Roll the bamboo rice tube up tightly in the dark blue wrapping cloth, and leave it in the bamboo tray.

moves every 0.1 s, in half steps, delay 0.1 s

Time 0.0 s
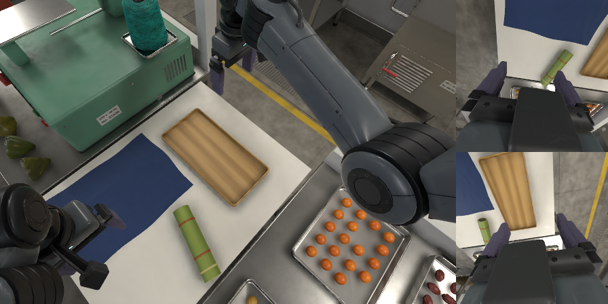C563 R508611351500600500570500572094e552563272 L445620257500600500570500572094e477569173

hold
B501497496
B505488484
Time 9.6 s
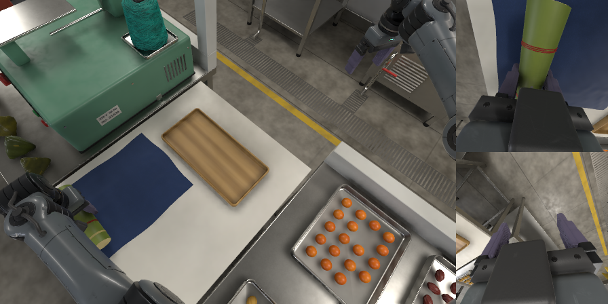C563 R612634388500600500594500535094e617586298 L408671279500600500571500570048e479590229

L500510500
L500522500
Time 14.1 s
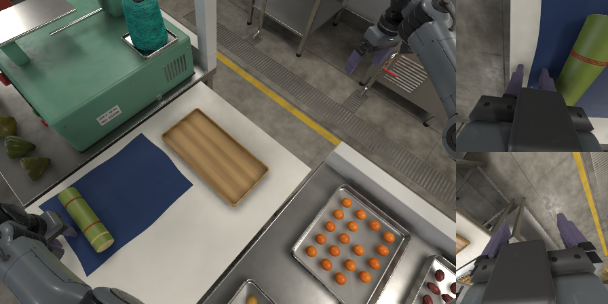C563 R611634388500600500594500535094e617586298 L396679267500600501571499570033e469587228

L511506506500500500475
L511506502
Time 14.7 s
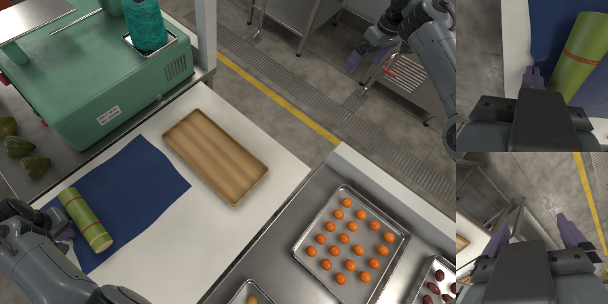C563 R611634388500600500594500535094e617586298 L398679269500600500571500570002e470587229

hold
hold
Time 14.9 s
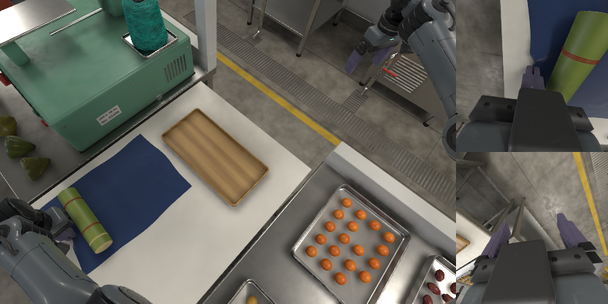C563 R611634388500600500594500535094e617586298 L398679269500600500571500570002e470587228

hold
L509486503
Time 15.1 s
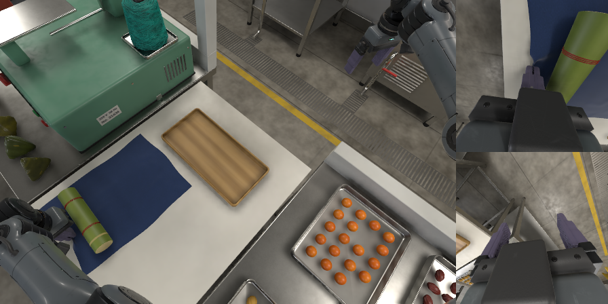C563 R611634388500600500594500535094e617586298 L398679269500600500571500570002e470587228

L513464506
L519454515
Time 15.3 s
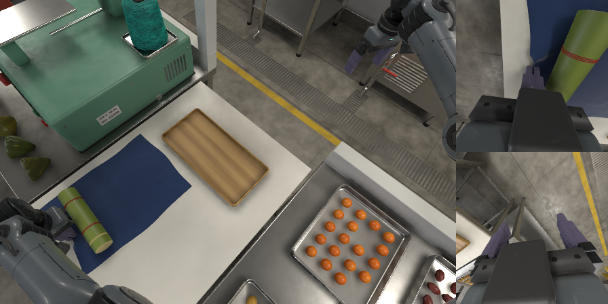C563 R611634388500600500594500535094e617586298 L399678269500600500571500570002e471588228

L524454525
L531460532
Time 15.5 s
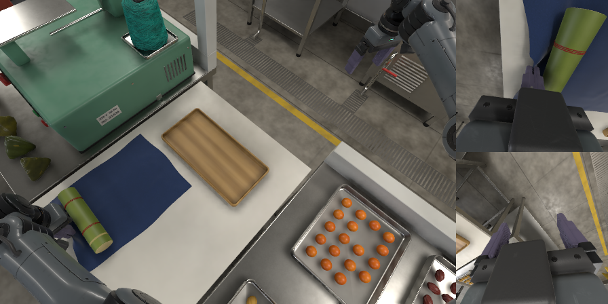C563 R611634388500600500594500535094e617586298 L401672271500600500571500570002e475589228

L536466535
L540474538
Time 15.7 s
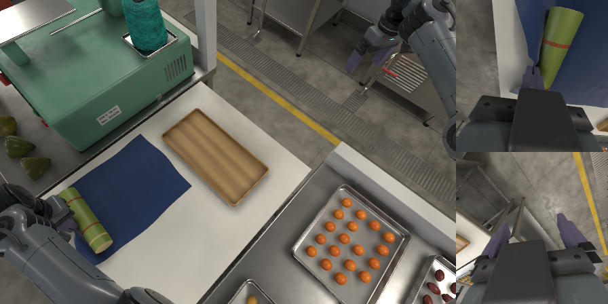C563 R611634388500600500594500535094e617586298 L404668274500600500571500570002e478590228

L541480540
L543490542
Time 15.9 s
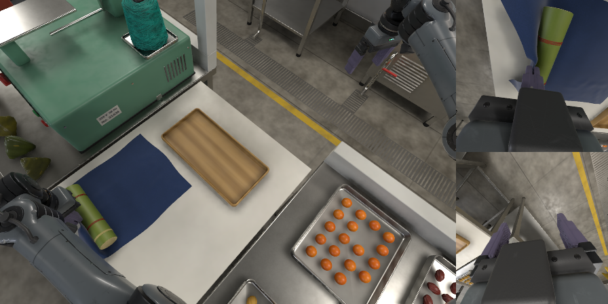C563 R611634388500600500594500535094e617586298 L408665279500600500571500570002e481591228

L543498542
L543508542
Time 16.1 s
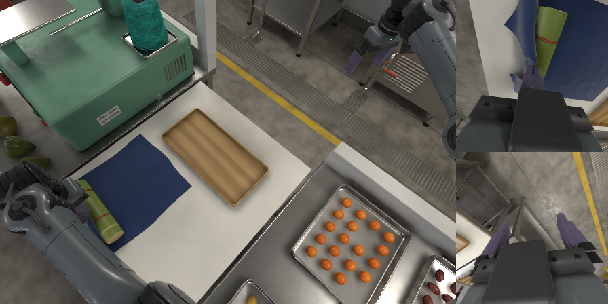C563 R611634388500600500594500535094e617586298 L413663283500600500571500570002e483592229

L543514542
L541522540
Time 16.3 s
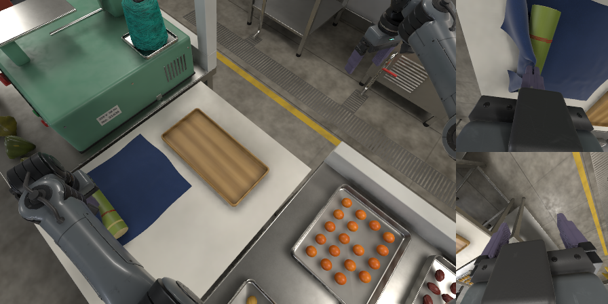C563 R611634388500600500594500535094e617586298 L418664288500600500571500570002e485592230

L538528537
L531530530
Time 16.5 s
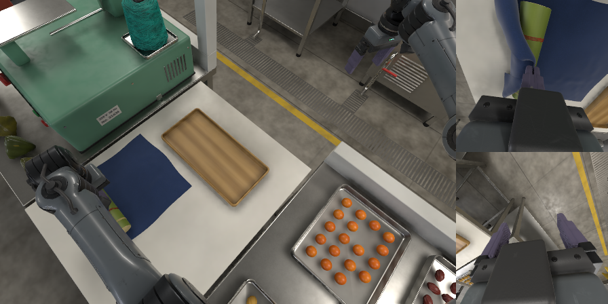C563 R611634388500600500594500535094e617586298 L422666292500600500571500570002e486592231

L521530519
L500518500
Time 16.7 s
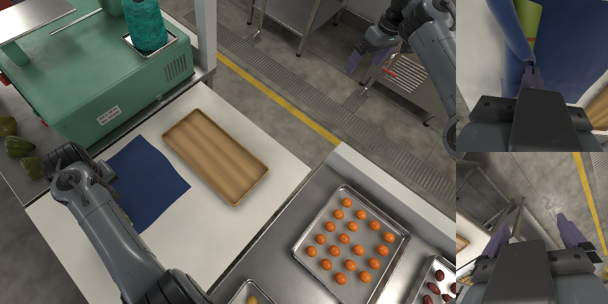C563 R611634388500600500594500535094e617586298 L426669296500600500571500570002e486592233

L481506483
L469502470
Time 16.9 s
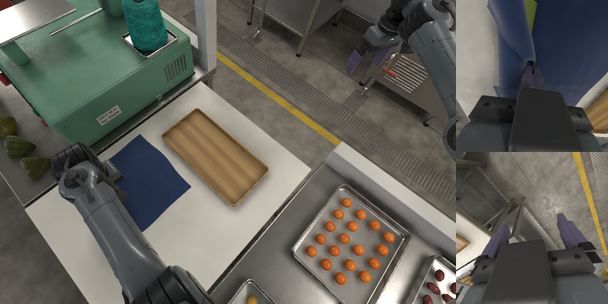C563 R612634388500600500594500535094e617586298 L426672297500600500571500570002e486592233

L466504465
L466502467
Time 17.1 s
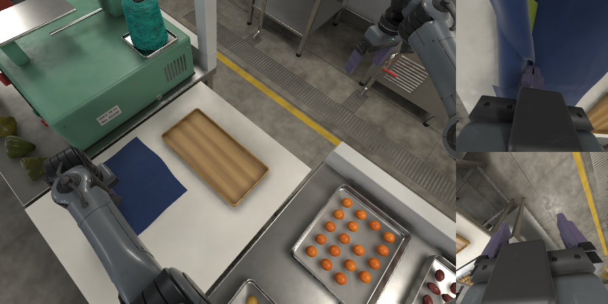C563 R611634388500600500594500535094e617586298 L423672294500600500571499570002e485592232

L466502467
L468502467
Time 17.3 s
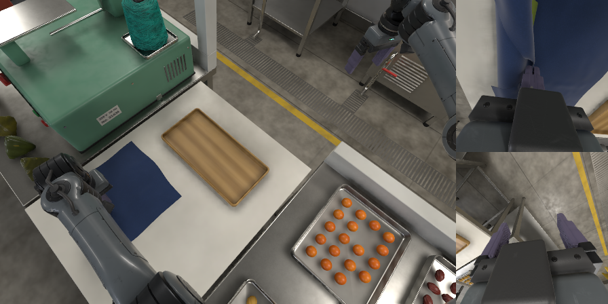C563 R611634388500600500594500535094e617586298 L419672290500600500571499570002e484591231

L469502468
L469502470
